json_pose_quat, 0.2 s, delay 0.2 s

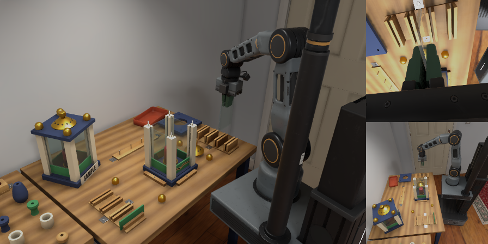R 420 -104 968, 1 1 -100, -98 -20 -1, 4. Base. Camera -392 776 1516, 69 -55 -48, -61 -79 2
{"arm": {"position": [0.420, -0.104, 0.968], "rotation": [0.004, -0.774, 0.633, -0.001], "gripper": 0.004}, "base": [0.000, 0.000, 0.000]}

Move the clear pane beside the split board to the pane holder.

{"arm": {"position": [0.415, -0.094, 0.961], "rotation": [0.004, -0.774, 0.633, 0.000], "gripper": 0.006}}
